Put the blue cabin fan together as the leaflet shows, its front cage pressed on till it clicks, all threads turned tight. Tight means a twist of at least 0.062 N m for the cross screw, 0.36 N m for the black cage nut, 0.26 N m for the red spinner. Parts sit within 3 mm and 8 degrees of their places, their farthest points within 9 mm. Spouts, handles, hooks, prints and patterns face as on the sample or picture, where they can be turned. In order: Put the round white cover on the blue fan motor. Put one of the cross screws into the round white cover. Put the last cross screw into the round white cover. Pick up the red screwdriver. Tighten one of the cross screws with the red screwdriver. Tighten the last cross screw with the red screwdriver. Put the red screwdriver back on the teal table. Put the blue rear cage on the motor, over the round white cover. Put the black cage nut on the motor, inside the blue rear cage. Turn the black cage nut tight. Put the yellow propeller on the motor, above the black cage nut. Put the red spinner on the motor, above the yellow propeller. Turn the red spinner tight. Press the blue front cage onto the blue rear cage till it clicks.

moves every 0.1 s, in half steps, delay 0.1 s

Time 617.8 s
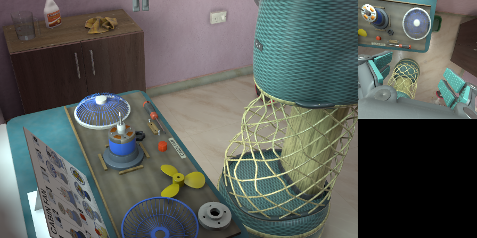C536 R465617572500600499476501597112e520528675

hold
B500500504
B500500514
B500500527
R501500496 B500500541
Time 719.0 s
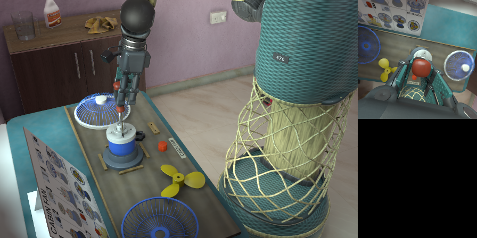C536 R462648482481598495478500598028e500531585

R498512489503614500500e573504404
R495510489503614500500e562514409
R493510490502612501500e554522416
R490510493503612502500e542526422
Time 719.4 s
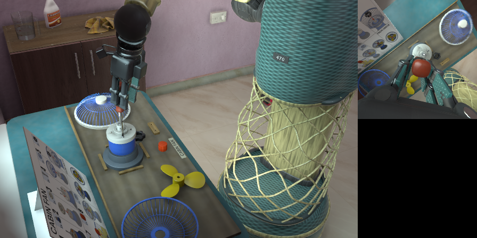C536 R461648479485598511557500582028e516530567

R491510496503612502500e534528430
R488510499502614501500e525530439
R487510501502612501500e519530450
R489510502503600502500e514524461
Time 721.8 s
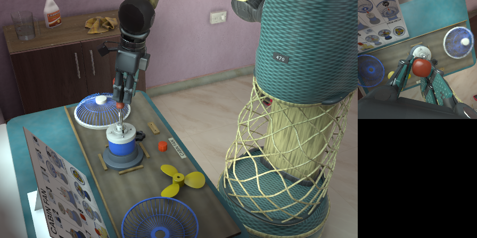C536 R462645482480598500498500600028e508528579

R498500513501390498500e405528596
R495502511500390500500e396542595
R493500510498390499500e395556589
R491500508500392497500e399568580
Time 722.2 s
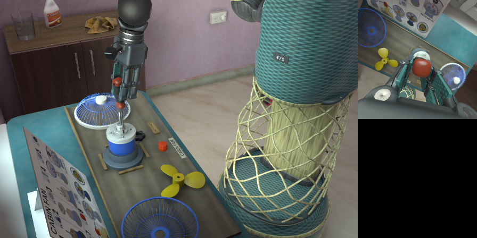C536 R461645484485598487433499574028e492533594

R490502507501396498500e406578567
R488500503500398500500e414580553
R487500501500400500500e424580539
R488500499498402499500
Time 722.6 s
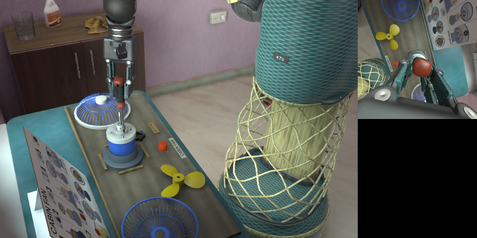C536 R458645485500598481400499497028e468553611

R491500496500402497500
R490500493500402500500e458566494
R492500491500400500500e464562481
R493500490500398500500e471556471
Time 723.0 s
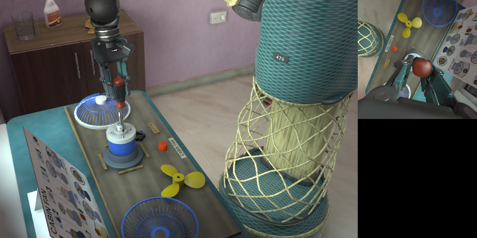C536 R456645484513598486428500430028e459567610

R494500488500398500500e480548463
R497500488500398500500e486540455
R499500487500396500500e491534451
R502500484500392500500e496530448
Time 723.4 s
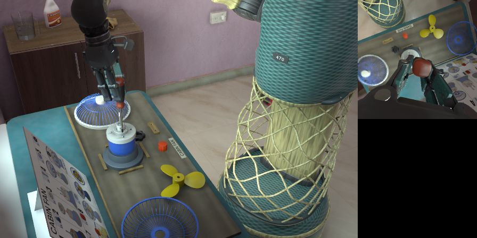C536 R455645482519598497486500401028e456575604

R505500484500390500500e500528446
R508500486500390500500e504520451
R510500490500390500500e505516456
R509498492500402500500e504512464
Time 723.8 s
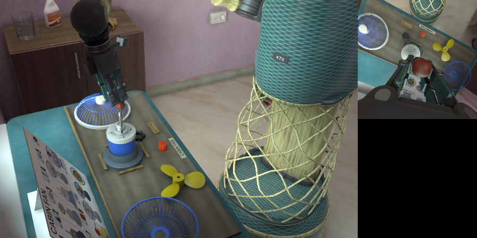C536 R456645479514598513570499429028e456581591

R510498493500418500500e505508474
R508498496500446500500
hold
R500498500500496500500
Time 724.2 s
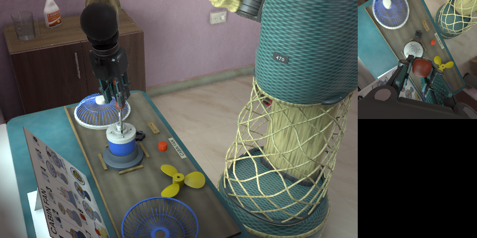C536 R457645478507598518593500463028e456582588

hold
hold
R501504498501500498500
R501510498502500497500
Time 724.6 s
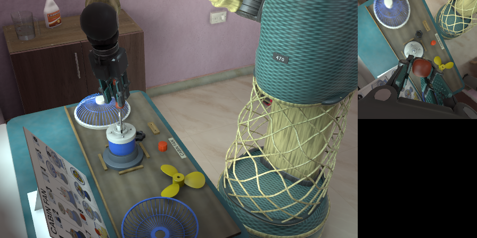C536 R457645478508598518593499463028e457582588

R500514497502500497500
R500514497
R500512500
R502510501
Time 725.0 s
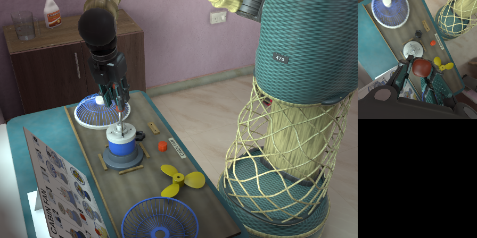C536 R457648478509598519593498464028e456584586

R499508502500518500500
R495510504500546500500
R491510508500576500500e490502527
R491510513499598502500e486500542
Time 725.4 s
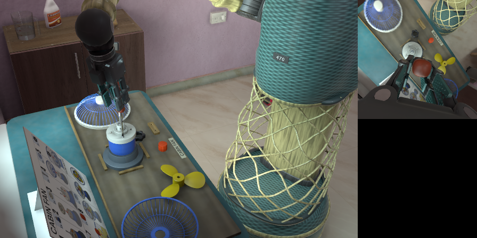C536 R456649478513598517583498444028e456583588

R493510517500610500500e489490552
R495510516500612500500e494482555
R498512516502612501500e499476556
R503512517503608500500e502472551
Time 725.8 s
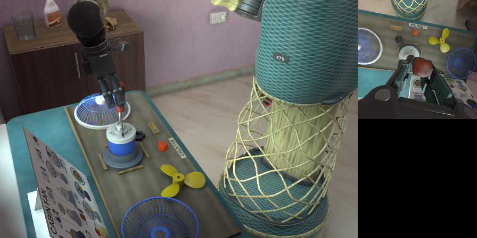C536 R454649481521598500518497402028e454581598

R505512516503606500500e506466549
R507512515504604498500e512462541
R509510514504602498500e519456531
R512510511504598498500e526448522
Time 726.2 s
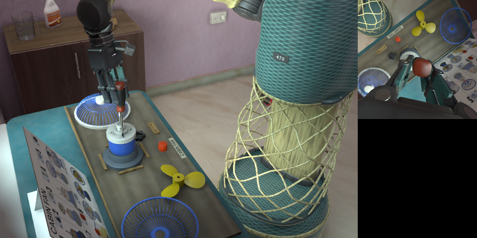C536 R455649484516597484444496418028e455574610

R513510509504598498500e532442511
R515510506504598498500e540436497
R515510503502596497500
R516510502502596497500
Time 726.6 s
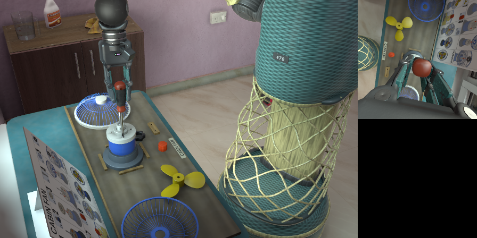C536 R458649486502597477403496475028e462561614

R516510499504596495500e566426454
R515510496502598497500e574428443
R513510492502600497500e584430430
R513510489502604497500e592434416
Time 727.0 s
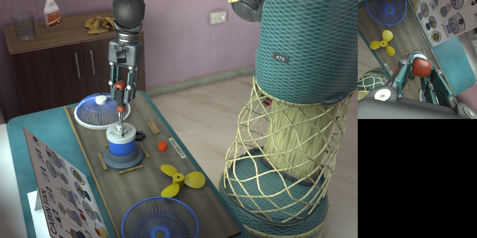C536 R461649485486597482415498553028e482540602

R511510488501608498500e598444403
R508510486501614498500e600458397
R505508484501616498500e594474395
R500508483501618498500e584490396
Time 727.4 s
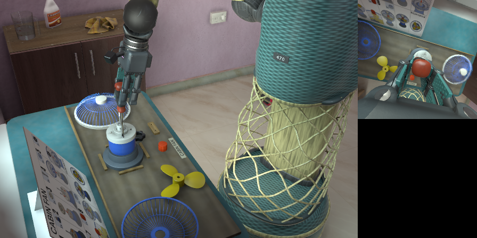C536 R463649482479598495470499596028e498531587

R498508486500606500500e569500409
R497508490500586503500e550506428
R496508495500556503500e532508454
R497508500500526500500e514506478
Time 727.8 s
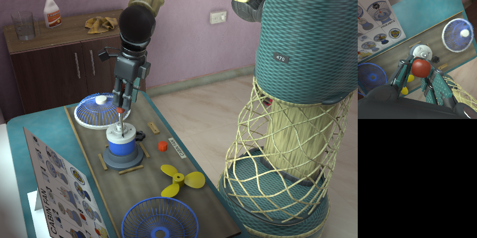C536 R462649479481598509538499592028e512530569

Re504502491
hold
R499508502
R497508500503516500500
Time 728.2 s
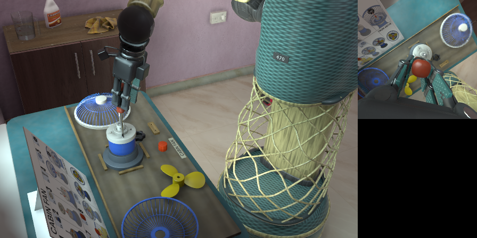C536 R462649479481598510544499590028e514531567

R495508496502540501500
R494508495502556501500e517516460
R494508495502560501500
R494508498500546500500
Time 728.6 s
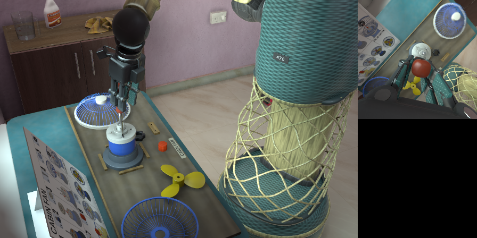C536 R461649478486598515567498574028e517532562

R497508500500524500500
R500508503
hold
hold
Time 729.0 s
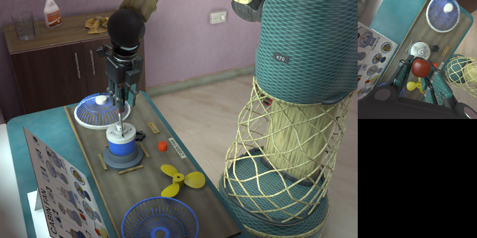C536 R461649477488598517577499563028e518534559

R497508500503514500500
R494508501502534501500
R493508500502556501500
R490508500502574501500e505522466
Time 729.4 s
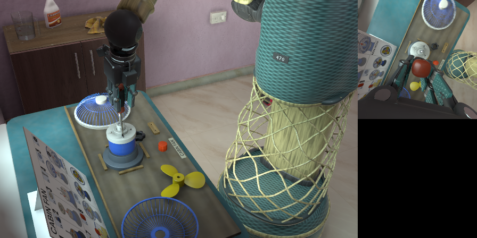C536 R460649477492598519589498546028e520535556

R490508500502574501500
R492508501502562501500
R495508504502542501500
R498508503502522501500
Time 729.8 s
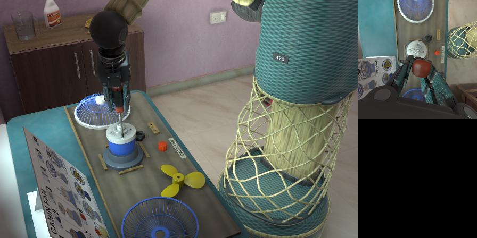C536 R458649477500598521600498508028e520538552

hold
hold
R500494503
R500476503500504500500
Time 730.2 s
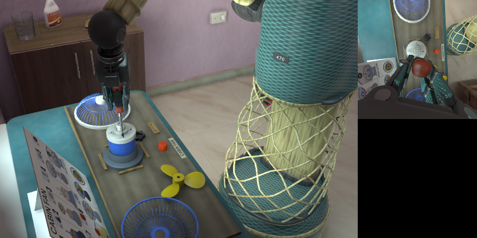C536 R458649477501598521600498504028e520538551

R502444504492502501500
R505414511482498501500e504450565
R510426530476494499500e497440592
R511452550472492497500e495440608
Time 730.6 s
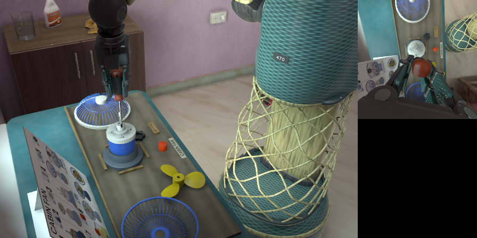C536 R459635480500600509600499505028e522529563

R511484565471492496500
R516506576468492496500
R518524580468492496500
R518536577468490496500
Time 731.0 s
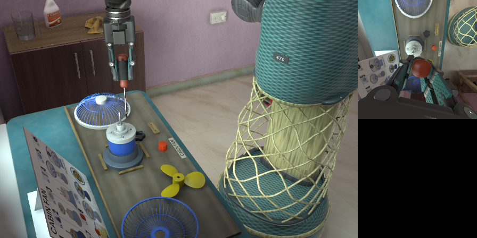C536 R461635493502599489599499510028e520521583

R517544572469490495500e437498633
R517546572468492494500
R515548571468492494500
R516550569468492494500
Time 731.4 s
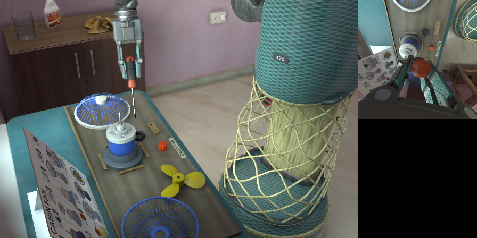C536 R464644509507594466599499517028e508519611

R517550565469492495500
R515550563470492493500e427564627
R514552562470492493500e432572619
R515556563469490492500e432584619
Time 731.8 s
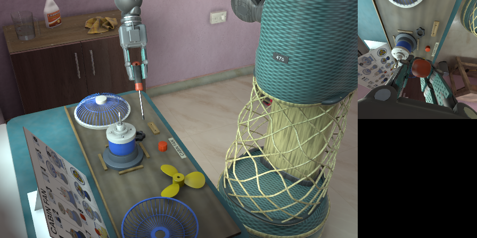C536 R467655523513583446597499523028e492530640

R515556561470490490500e434598620
R513558557470492490500e438612618
R513560554472492491500e444622613
R512562551472492491500e452630609
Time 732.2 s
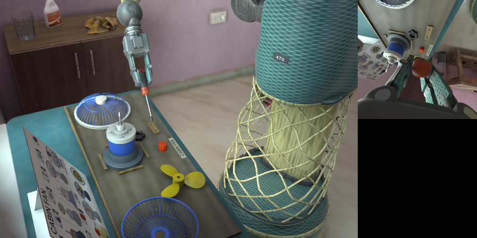C536 R470668536522567429596499529028e478551666

R513564547470492490500e461636600
R512570544470492490500e470640588
R512574538471490489500e474638570
R510576530471490489500e474630548
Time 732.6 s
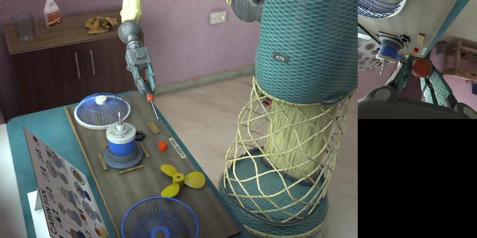C536 R473685547532546417593499536028e468588691

R506574522473492490500e477614528
R505570514475494489500e480606517
R504556508483496493500e488590516
R502542504491498498500e495566514
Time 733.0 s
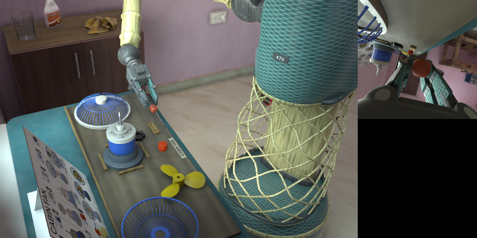C536 R473698551539529412592499540028e464606695

R502528501497500500500e496540502
R501522498
R501514498
hold
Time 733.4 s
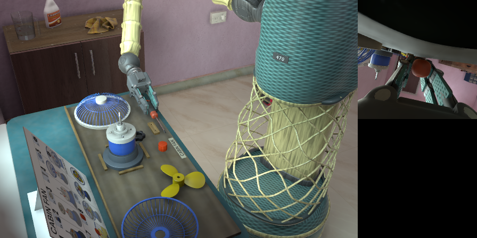C536 R474705551539527412591500540028e463617697

hold
hold
R501500498500500500510
hold
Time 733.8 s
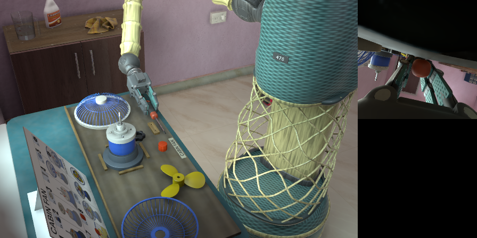C536 R474705551539527412592500540031e463617697

hold
hold
hold
R501490498
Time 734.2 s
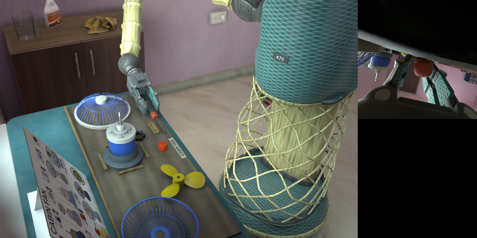C536 R473705551539527412592500540038e463617697

R501476498
R502454497503496502500
R503436492507490508500
R501430476512482511500
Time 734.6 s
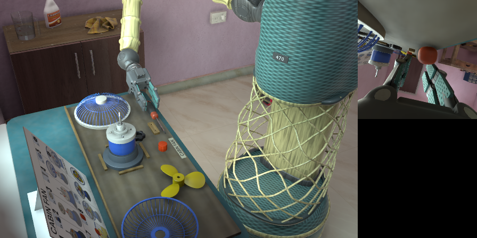C536 R473698551540528413591500542038e463611696

R502434454515476516489
R501446434517474520500
R502456422517474520500
R503468415515474521500
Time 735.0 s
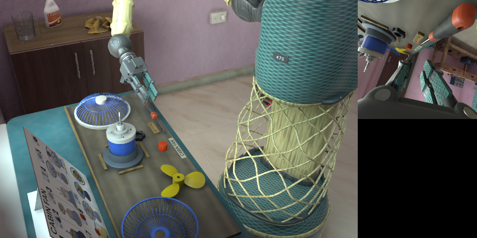C536 R474684538551546427580506559027e460578669

R501474411512472524500
R502478410511472525500
R501480407511474525500
R501480404508474526500
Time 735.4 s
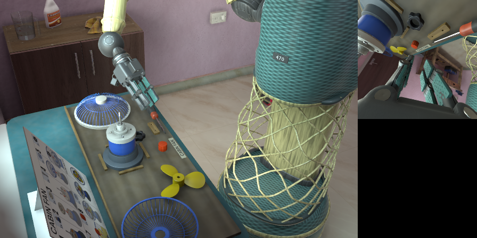C536 R474680521555559441566512574027e461565644

R499480403506472529500
R501480401505470531500
R500480398502470531500
R501482394499470532500
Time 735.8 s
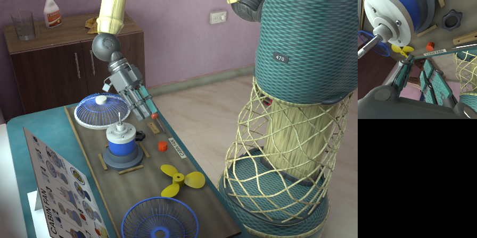C536 R474675499552573456545520587027e468553614

R499484390496470532500
R498488384495468534500e542496389
R500492378492468534500
R500502376490466535500
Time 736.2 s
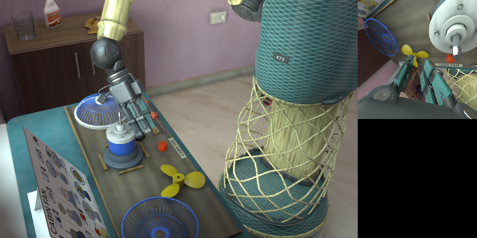C536 R474672472541585466513531594027e479551582

R500512376485466534500
R498532382481466533500
R497554393478466531500
R496572418477468528500
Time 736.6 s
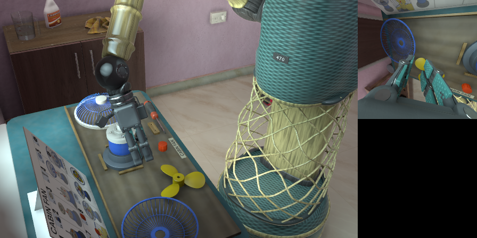C536 R474677449530589466484540590027e484556566

R497584446478472523500
R499574472481478519500
R497552490486486512500
R497526500491494506500
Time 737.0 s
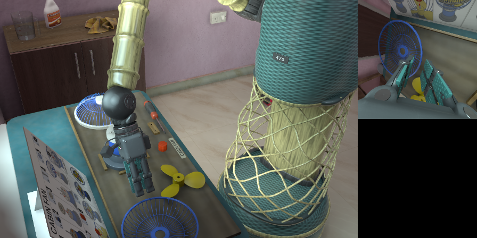C536 R474693438524588459460547579027e481569556

R499510504496498502500
hold
hold
hold
hold
